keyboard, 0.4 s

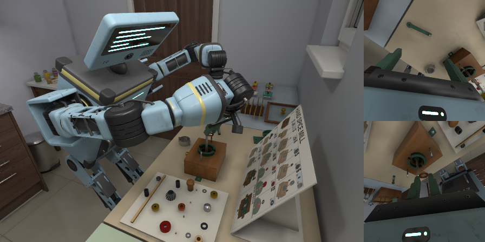R 92 378 620, -27 88 39, -83 -1 -56, 21. L 151 395 923, 0 100 0, 10 0 -99, 110. Base. Camera 577, -1 48 88, 100 3 0

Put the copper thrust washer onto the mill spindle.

R> d15 r7 w17 q2 x8
